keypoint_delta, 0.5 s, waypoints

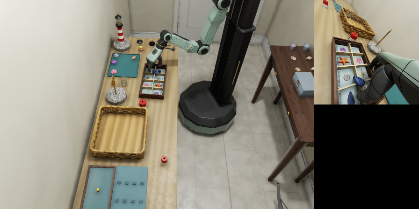R -23 1435 1490, 0 100 0, -77 0 -64, 51, tips 19 9 149, 19 106 150, 8 52 90, -13 48 79. Base. Camera 1522, 0 79 62, 100 0 0

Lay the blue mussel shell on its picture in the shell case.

R500500500479500482522500517t500519500i500479500m500500500r500500500 B500500500
